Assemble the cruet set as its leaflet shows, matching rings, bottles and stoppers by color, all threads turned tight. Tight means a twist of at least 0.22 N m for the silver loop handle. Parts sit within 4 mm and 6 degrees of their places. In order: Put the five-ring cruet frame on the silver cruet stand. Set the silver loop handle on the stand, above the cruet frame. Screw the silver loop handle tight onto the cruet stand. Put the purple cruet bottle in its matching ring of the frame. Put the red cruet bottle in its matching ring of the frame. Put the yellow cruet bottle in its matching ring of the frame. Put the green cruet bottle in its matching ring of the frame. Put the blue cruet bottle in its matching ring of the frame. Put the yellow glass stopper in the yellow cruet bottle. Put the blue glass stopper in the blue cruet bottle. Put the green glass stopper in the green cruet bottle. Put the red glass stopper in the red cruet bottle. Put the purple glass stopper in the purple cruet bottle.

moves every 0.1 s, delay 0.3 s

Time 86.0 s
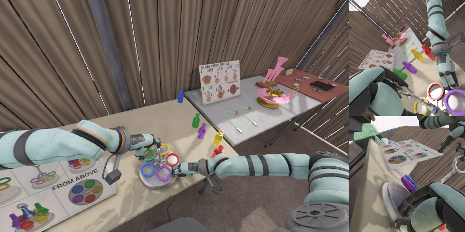C543 R509638301455589506411455509013t513527604i520552606m506553605e615580286 L481594304512599510425515436034t513491605i514426605m505463562e388551264 E482535

L506500516500492500500
Rm500496501 L514499512500492500500i498497500
L518499505500493500500i498495501
L520499498500493501500i498494501
Ri500500501 L517499490500493501500i499494500
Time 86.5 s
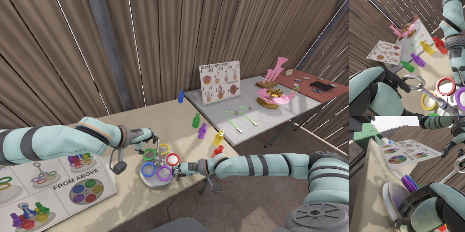C543 R509638302455589506411455509012t513527604i520551605m505552604e615581286 L481595310511599511434516427029t513491605i514436605m505463562e389552265 E482535

Rm501497502 L512499484500494500500
L504499482500494500500i502499500
L497500481500494500500i502501500
L490499485500494500500i502503500
L486499491500493500500i502505500
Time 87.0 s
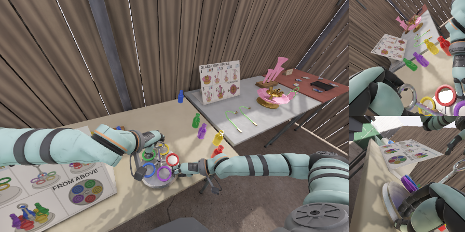C543 R509638301455589506411455509013t513527604i520552606m505552605e615580286 L488595306509599512444515419033t513491605i510427605m505463562e396552272 E482535

L485499500500493500500i501506500
Rm499496501 L486499507500493500500i500506500
L490500513500493500500i499505500
Rm500495500 L496500517500493500500
L505500517499493500500i498498500
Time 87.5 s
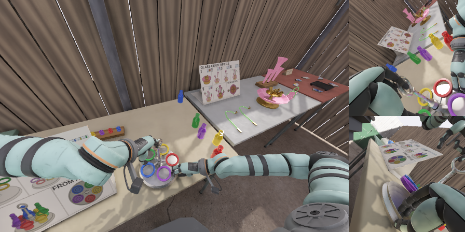C543 R509638302455589506411455509013t513527604i520552606m506553606e614581286 L482595302507599514454515412032t513491605i515429605m505463562e394551270 E482535

Rm500496500 L512499514500493500500i498495500
L518499507500493501500i498494500
L520499499500493501500i499494500
Rm500497501 L518499492500493500500i500495500
Rm500497501 L513499486500493500500i501497500
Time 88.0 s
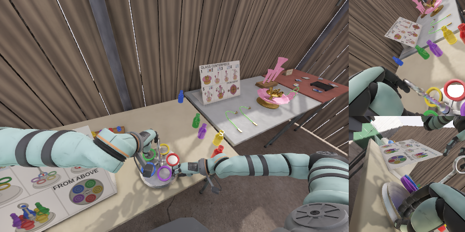C543 R509638301455589506411455509012t513527604i520551606m505551605e615580286 L484595309506599514466515407029t513491605i512435605m505463562e398551273 E482535

L506499482500494500500
Ri501500499 L499499482500494500500i502501500
Rm500497501 L492499486500494500500i502503500
L487499491500493500500i501505500
L485499499500493500500i500506500
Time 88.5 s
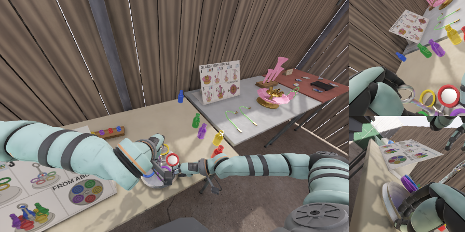C543 R509638301455589506411455509013t513527604i520552606m505552605e615580286 L490595304504599515479515404034t513491605i512425605m505463562e408548279 E482535

L485500506499493500500i499506500
Rm500495500 L489500513499493500500i498504500
L495500518500493500500
L504500518500492500500i498497501
L512500514500492501500i499494501
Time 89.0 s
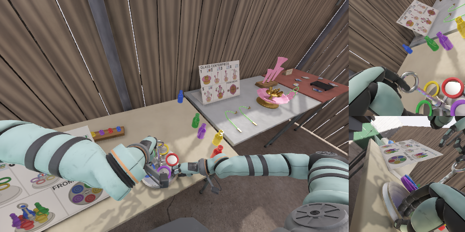C543 R508638302455589506411455509013t513527604i520552605m505553606e614581286 L484595303502599515490515402030t513491605i514434605m505463562e406546279 E482535

Rm500496501 L518499508500493501500i499494500
L520499500500494500500
L517499492500494500500i500497500
L513499486500494500500i501499500
L507499484500494500500i502501500
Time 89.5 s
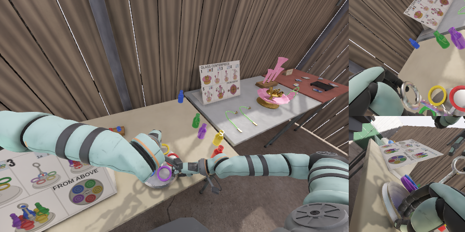C543 R509638301455589506411455509012t513527604i520552605m506552605e615581286 L489595309499599515504515401032t513491605i511430605m505463562e415544282 E482535

L500499483500493500500i502503500
Rm500496501 L492499486500493500500i502505500
L486499490500494500500i501506500
L484499498500493500500i499506500
L484500506499493500500i499504500
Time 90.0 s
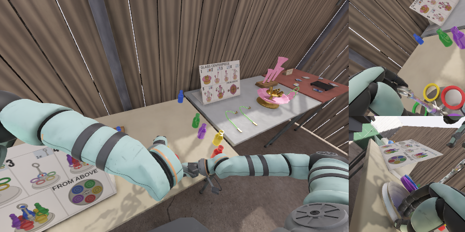C543 R509638301455589506411455509013t513527604i520552605m506552605e614581286 L492595302498599515517515403034t513491605i513426605m505463562e426537284 E482535

Rm499495500 L488500513499493500500i498501500
L494500517500492500500i498498500
Rm500495500 L503499518500492500500i498495500
L511499515500493500500i499494500
Rm500496500 L509499509i500493500
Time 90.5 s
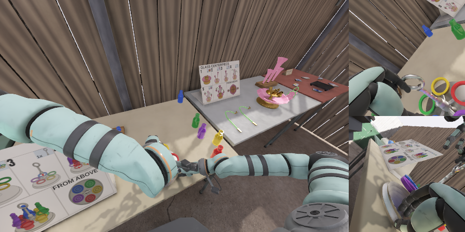C543 R509638302455589506411455509013t513527604i520552605m505552606e615581286 L486595305496599514528515405028t513491605i514437605m505463562e424533284 E482535

L504499503
Li502497500
hold
hold
Li502500501
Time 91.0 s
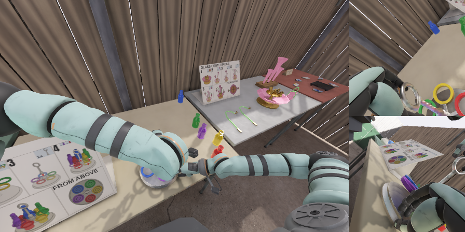C543 R509638301455589506411455509012t513527604i520552605m505552605e615581286 L489595310495599514536515408032t513491605i511429605m505463562e429532285 E482535

Li502501501
hold
Li501502500
Li501503500
Rm500496501
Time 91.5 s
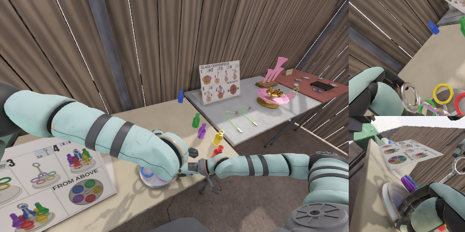C543 R509638301455589506411455509012t513527604i520552605m505552605e615581286 L489595310495599514536515408033t513491605i513428606m505463562e429532285 E482535

hold
Li501503500
L500499500499501500500t500497500i500504500
L498499502497505499500t500491500i500509500
L497499503496508498500t500489500i500512500
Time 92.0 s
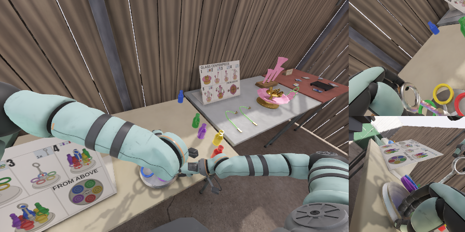C543 R509638301455589506411455509013t513527604i520552605m505552605e615581286 L489595310495599514536515408032t513491605i513429606m505463562e429532285 E482535

L498499503495509498500t500499500i501502500e481517498
L498498503495509499500t500494499i501507499m500500499
L499499503496509499500t501490498i502512498m500500497
Rm501496500 L499500503496509499500t501487497i502514497
L499499503495510499500m500500497
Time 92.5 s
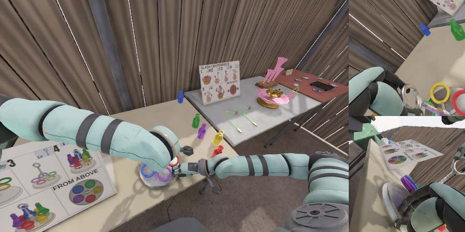C543 R509638302455589506411455509012t513527604i520552605m505552605e615581286 L488596311498600508525508404022t513484605i512435606m505463562e423538284 E482535

L500499503495511499500t500492498i501510498m500500497
L500499501498513499500
L500499499500515500500m500500497e486518496
Rm499495501 L500499499500516500500t498499500i501504499
L500499499500515500500t498502501i501502500m500500498
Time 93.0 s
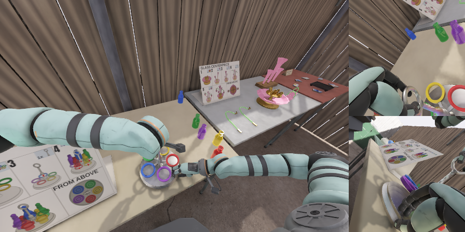C543 R509638302455589506411455509013t513527604i520552605m506552605e615581286 L488596313500600500507500400004t515472602i513446604m505463557e416544282 E482535

L500499499500511500500t497503501i500500501m500499498
L500499499500508500500t497504501i500500501m500499500
L501499499500506499500i501500500m500500502
L500499499500506500500t497504501i501500500m500501503
L500499499500506500500m500501503
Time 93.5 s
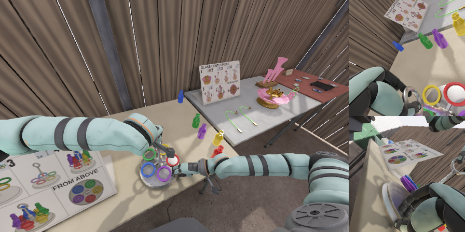C543 R509638301455589506411455509012t513527604i520552605m505552605e615581286 L488595313500600500482500402007t516473603i512444605m505463554e410551280 E482535

L501499499500507500500i501500500m500500503
Rm500496501 L501499499500511500500t496504500i501499500
L501499499500514500500m500500502
L501499499500512499500m500500502
L501499499500508499500t495503501
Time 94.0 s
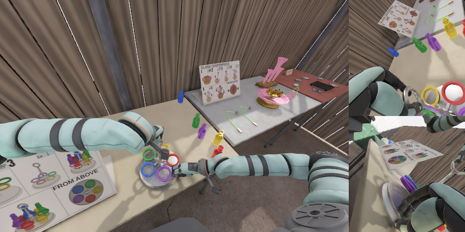C543 R509638301455589506411455509012t513527604i520552605m505552605e615580286 L488595313500600500471500404009t517475604i512443605m505464558e408553279 E482535

Rm499497501 L501499499500506500500
L501499499499506500500m500500501
L501499499499506500500
L501500499500508500500
L501500499500512500500
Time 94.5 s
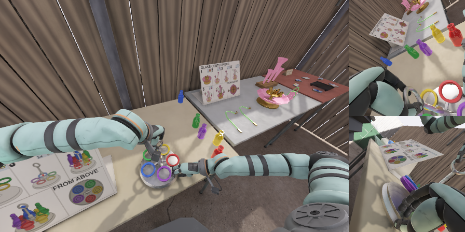C543 R509638301455589506411455509012t513527604i520552605m505551605e615580286 L488595313500600500455500411010t518476604i512442605m506464560e405556277 E482535

Rm500498500 L501499499500514500500
L502499499500512500500
Rm501498501 L502500498500509500500
L502500498499507499500
Ri499500501 L501499498499507499500
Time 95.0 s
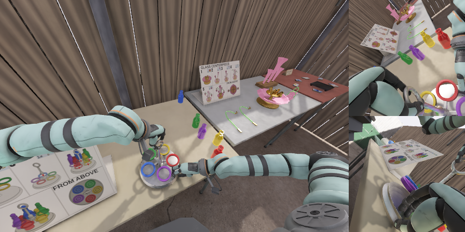C543 R509638301455589506411455509012t513527604i520552605m505552605e615580286 L488595313500600500440500420010t520476604i512442605m506464561e403558276 E482535

L501499498500507500500
L502500497500506500500
hold
hold
L500499499500500500500
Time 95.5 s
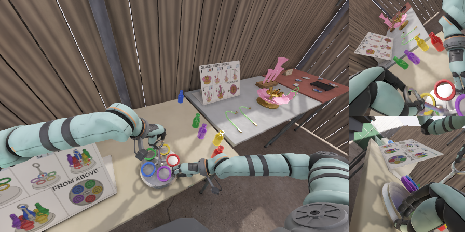C543 R509638301455589506411455509013t513527604i520552606m506552605e615581286 L488595313500600500432500427010t521476604i512442605m506464561e401560274 E482535

Ri500500499
Rm499498502
hold
hold
Rm500498502 L500499500500500500500
